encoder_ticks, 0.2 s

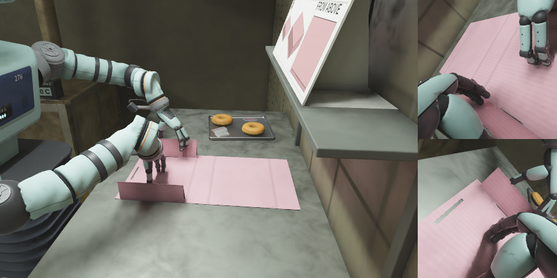R joints 64 38 -48 93 106 -80 -9, 501 -30 863, 1 1 -100, 6 100 1, 69, tips 13 -2 104, 18 80 105, 3 80 105. L joints 64 51 -50 113 79 -94 76, 516 117 893, -7 3 -100, -93 35 8, 68, tips 10 1 104, 18 -80 105, 3 -79 104. Torso joints 205. Base. Camera 717 -739 1327, -8 90 -43, 100 9 0
2771,2483,1503,3106,3252,1143,1948,69,13,-2,104,18,80,105,3,80,105,2776,2631,1477,3333,2943,983,2917,68,10,1,104,18,-80,105,3,-79,104,205,0,0,2048

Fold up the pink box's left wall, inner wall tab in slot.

2771,2478,1494,3096,3247,1139,1948,73,14,-3,104,18,80,105,3,85,106,2777,2629,1477,3329,2945,986,2909,67,14,1,104,18,-79,105,3,-79,105,205,0,0,2048
